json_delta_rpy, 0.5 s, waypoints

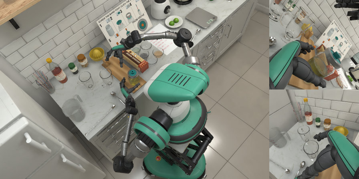R 510 -31 1174, -9 64 -76, 100 7 -5, 96, tips 15 -12 123, 24 105 125, 7 106 125, -10 40 66, -21 39 60. L 419 -52 997, 20 -98 -8, -98 -20 1, 96, tips 15 11 123, 21 -104 125, 4 -104 125, -13 -104 121, -28 -103 103. Base. Camera -217 461 2229, 40 -33 -85, -78 -62 -12

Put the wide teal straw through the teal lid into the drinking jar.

{"right": {"position": {"x": 40.9, "y": 33.6, "z": -34.9}, "rotation": {"roll": -24.8, "pitch": -3.4, "yaw": -0.3}, "thumb": {"thumb_x": 0.0, "thumb_y": -0.2, "thumb_z": 0.4}, "index": {"index_x": 0.4, "index_y": 1.3, "index_z": -0.5}, "middle": {"middle_x": 0.1, "middle_y": 0.1, "middle_z": -0.3}, "ring": {"ring_x": -0.1, "ring_y": 0.0, "ring_z": -0.2}, "little": {"little_x": 0.3, "little_y": 0.1, "little_z": 0.2}}, "left": {"position": {"x": -9.6, "y": 45.9, "z": 10.0}, "rotation": {"roll": -0.1, "pitch": -0.1, "yaw": -0.1}, "grip": 0.99, "thumb": {"thumb_x": -0.1, "thumb_y": -0.2, "thumb_z": -0.2}, "index": {"index_x": -0.1, "index_y": -0.1, "index_z": -0.1}, "middle": {"middle_x": 0.0, "middle_y": 0.1, "middle_z": 0.0}, "ring": {"ring_x": 0.1, "ring_y": -0.8, "ring_z": -0.1}, "little": {"little_x": -0.4, "little_y": -0.5, "little_z": -0.5}}, "base": {"forward": 0.1, "left": 0.2, "turn_left": 0.0}}
